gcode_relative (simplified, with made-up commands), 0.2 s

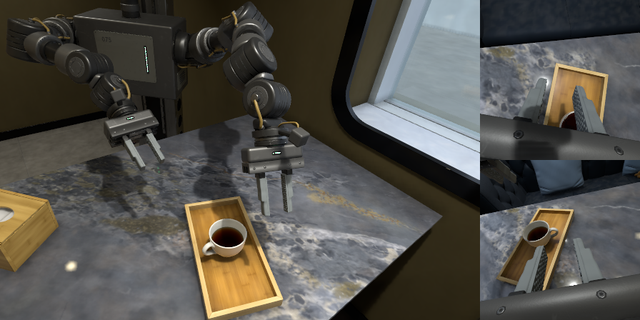R 653 293 201, 59 67 -45, 75 -66 0, 36. L 740 581 202, 51 23 -83, 42 -91 0, 36. Camera 1167 540 612, -81 -7 -59, -14 99 7

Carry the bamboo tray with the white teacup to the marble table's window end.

T1 G91 G1 X-0.1 Y-0.4 Z-17.9
T2 G91 G1 X-0.5 Y0.3 Z-17.3
